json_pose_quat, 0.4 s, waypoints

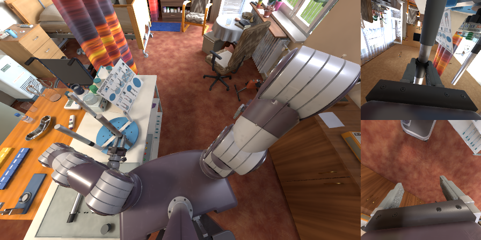R 203 -418 394, -1 0 -100, 85 53 -1, 94. L 398 270 196, 94 -34 8, 34 94 1, 28. Base. Camera 5 -17 930, 48 -14 -87, -27 -96 0
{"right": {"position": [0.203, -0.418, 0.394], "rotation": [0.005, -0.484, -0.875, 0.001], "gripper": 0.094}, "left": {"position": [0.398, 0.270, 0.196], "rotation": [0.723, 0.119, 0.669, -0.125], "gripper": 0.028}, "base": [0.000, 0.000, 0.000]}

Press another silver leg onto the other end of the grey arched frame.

{"left": {"position": [0.398, 0.270, 0.184], "rotation": [0.722, 0.119, 0.670, -0.124], "gripper": 0.000}}
